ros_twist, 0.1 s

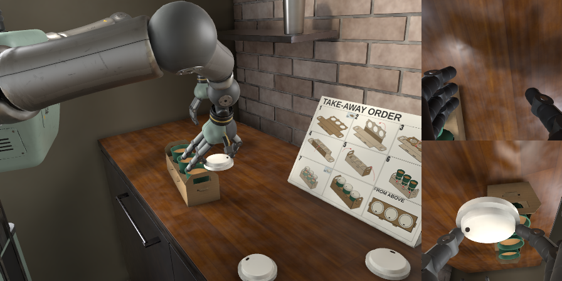R 530 37 1059, -3 43 -90, -100 -6 0, 67, tips 0 -46 145, 23 91 138, 0 38 146, -23 91 138. L 606 443 1052, 0 0 -100, 100 0 0, 89, tips 0 54 145, 23 -54 147, 0 -53 147, -23 -52 147. Base. Camera 321 -831 1452, 21 91 -36, 96 -25 -8

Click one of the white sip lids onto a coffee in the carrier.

right_twist: {linear: {x: -0.122, y: 0.171, z: 0.039}, angular: {x: 0.03, y: 0.00, z: 0.08}}
right_gripper: {position: 0.052}
right_thumb: {thumb_x: 0.000, thumb_y: 0.000, thumb_z: 0.000}
right_index: {index_x: 0.000, index_y: 0.000, index_z: 0.000}
right_middle: {middle_x: 0.000, middle_y: 0.000, middle_z: 0.000}
right_ring: {ring_x: 0.000, ring_y: 0.000, ring_z: 0.000}
left_twist: {linear: {x: 0.000, y: 0.000, z: 0.000}, angular: {x: 0.00, y: 0.00, z: 0.00}}
left_gripper: {position: 0.090}
left_thumb: {thumb_x: 0.000, thumb_y: 0.000, thumb_z: 0.000}
left_index: {index_x: 0.000, index_y: 0.000, index_z: 0.000}
left_middle: {middle_x: 0.000, middle_y: 0.000, middle_z: 0.000}
left_ring: {ring_x: 0.000, ring_y: 0.000, ring_z: 0.000}
cmd_vel: {linear: {x: 0.000, y: 0.000}, angular: {z: 0.00}}
